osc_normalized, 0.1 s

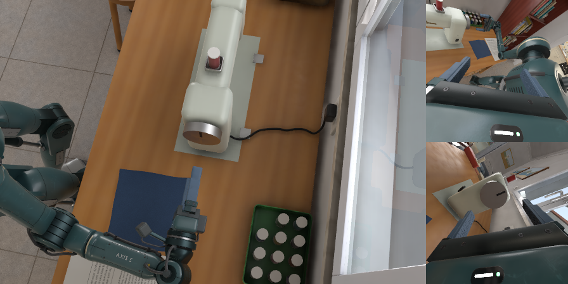R 391 -439 201, 70 71 -1, 14 -13 98, 106. L 304 72 498, -14 -86 -48, -90 -8 42, 110. Camera 313 -670 1122, 17 28 -94, 83 -56 -2

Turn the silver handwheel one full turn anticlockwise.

done
